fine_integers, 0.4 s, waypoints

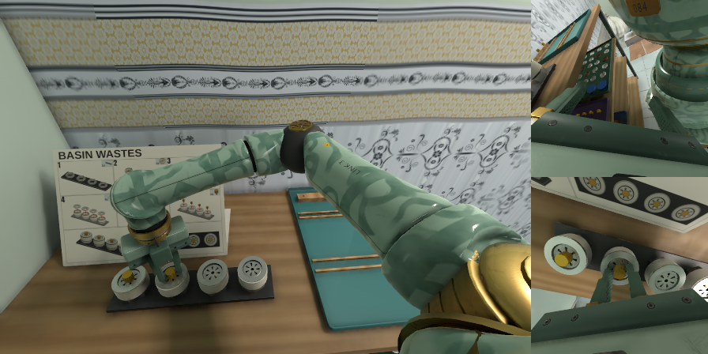R 522 -103 76, 0 0 -100, -18 -98 0, 26. L 272 37 -18, -35 -82 -45, -53 57 -63, 110. Base. Head -43 33. Camera 169 -61 505, 61 -57 -54, -68 -73 0
52183,-10253,7594,31292,-2769,-45,2560,27215,3679,-1848,4365,-22278,11554,11000,0,0,0,-7489,5752

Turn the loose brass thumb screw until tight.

52176,-10299,7593,29096,11833,-62,2560,27214,3678,-1847,4362,-22278,11556,11000,0,-6,-2,-7488,5756
